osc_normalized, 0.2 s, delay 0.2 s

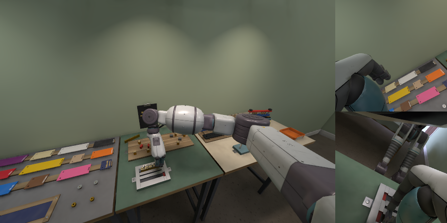R 606 -134 62, 9 0 -100, -98 17 -8, 4, tips 21 39 153, 24 74 155, 9 54 89. L 561 378 478, 0 0 -100, -100 0 0, 119, tips 22 14 152, 30 -130 154, 6 -130 154. Camera 211 -32 597, 82 -31 -48, -35 -94 0

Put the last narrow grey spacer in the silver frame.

[-0.004, 0.002, -0.036, 0.000, 0.000, 0.000, 1.00, 0.000, 0.000, 0.000, 0.000, 0.000, 0.000, 0.000, 0.000, 0.000, 0.000, 0.000, 0.000, 0.000, 0.000, 0.000, -1.00, 0.000, 0.000, 0.000, 0.000, 0.000, 0.000, 0.000, 0.000, 0.000]
